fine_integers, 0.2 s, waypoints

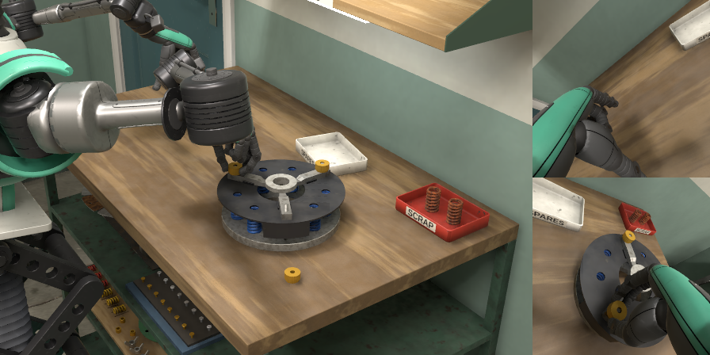R 425 -178 93, -1 1 -100, 76 -65 -1, 19, tips 15 29 124, 25 63 126, 6 63 125, -10 43 56, -22 42 51. L 485 155 146, 0 0 -100, -100 0 0, 72, tips 16 13 123, 15 -106 124, 6 -43 74, -10 -40 66, -22 -39 59. Base. Camera -248 -1308 796, 48 73 -48, 83 -55 0
42508,-17768,9287,-28461,-13069,116,1892,1507,2919,12423,2469,6322,12613,642,6300,12491,-1004,4295,5598,-2186,4175,5128,48501,15486,14632,22230,-22189,92,7208,1565,1258,12258,1531,-10551,12377,618,-4349,7424,-959,-4031,6642,-2168,-3937,5925,0,0,0

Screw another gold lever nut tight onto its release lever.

42544,-17831,9352,-31042,-5341,273,410,1988,4679,11858,2226,5207,12318,623,5722,12291,-1034,4237,5627,-2129,4107,5144,48513,15489,14630,22219,-22184,99,7215,1564,1250,12260,1566,-10586,12355,619,-4350,7435,-964,-4062,6608,-2153,-3938,5869,-5,4,2
